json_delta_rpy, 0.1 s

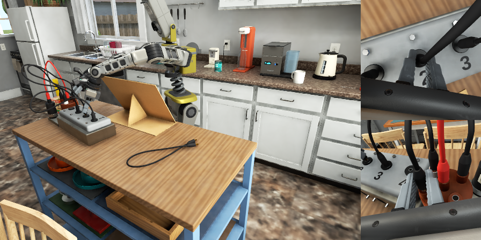R 673 8 1062, 59 73 -36, 78 -63 0, 17. L 640 252 1038, 45 -7 -89, -16 -99 0, 17. Base. Camera 688 1481 1471, -39 -82 -41, -89 45 -3

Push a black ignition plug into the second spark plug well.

{"right": {"position": {"x": -0.1, "y": 0.0, "z": -4.9}, "rotation": {"roll": -0.6, "pitch": 0.3, "yaw": -0.1}, "grip": 0.00}, "left": {"position": {"x": 0.0, "y": -0.1, "z": -3.8}, "rotation": {"roll": 0.5, "pitch": 0.6, "yaw": 0.0}, "grip": 0.00}}
